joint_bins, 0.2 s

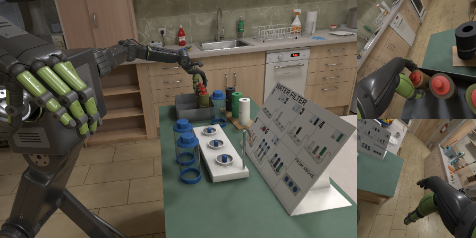R joints 38 111 7 117 112 -87 27, 308 -381 463, 0 0 -100, 100 0 0, 96, tips 15 -12 123, 21 106 124, 4 106 125, -13 107 122, -28 104 102. L joints 106 93 -123 66 71 -43 44, 354 767 115, 1 0 -100, -53 -85 0, 58, tips 15 -9 124, 24 -81 125, 7 -81 125, -10 -42 56, -22 -42 51. Torso joints 441. Base. Camera 543 -652 595, -21 88 -42, 98 19 -9

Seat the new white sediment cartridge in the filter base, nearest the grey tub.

128 128 128 128 128 128 128 255 128 128 128 128 128 128 128 128 128 128 128 128 128 128 128 132 131 137 130 125 117 123 192 128 125 128 128 130 128 128 130 128 128 127 130 128 129 131 128 128 128 128
